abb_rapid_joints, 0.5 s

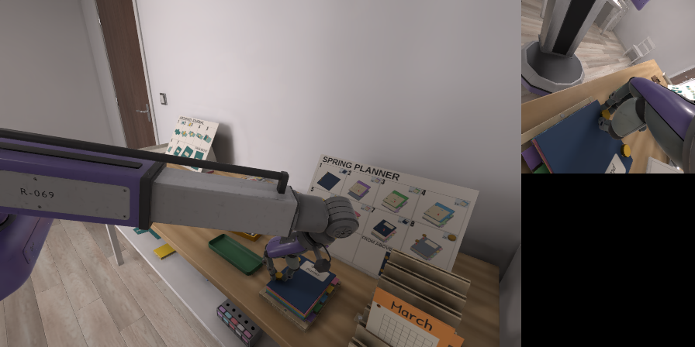R joints 24 79 226 21 -112 -155, 611 -190 56, 6 9 -99, -66 75 3, 12, tips 15 34 122, 24 60 122, 6 61 123, -8 29 70, -16 30 60. Torso joints 693. Base. Camera 345 -559 517, 46 80 -38, 87 -49 1
MoveAbsJ [23.9,78.6,226.0,21.0,-111.6,-155.4], vmax, fine, tool0;
g_MoveTo 12.0;
Set_thumb [15.3,33.7,121.7];
Set_index [23.7,60.1,122.4];
Set_middle [6.2,61.5,122.9];
Set_ring [-8.4,29.1,69.8];
Set_little [-16.3,29.6,60.2];
Set_torso [693.4];
Set_base [0.0,0.0,0.0];

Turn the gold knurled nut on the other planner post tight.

MoveAbsJ [29.5,77.1,143.7,38.0,-85.9,-115.1], vmax, fine, tool0;
g_MoveTo 0.0;
Set_thumb [16.5,50.5,115.6];
Set_index [22.4,52.6,120.4];
Set_middle [5.5,51.4,118.8];
Set_ring [-8.3,28.7,64.4];
Set_little [-16.7,31.2,57.5];
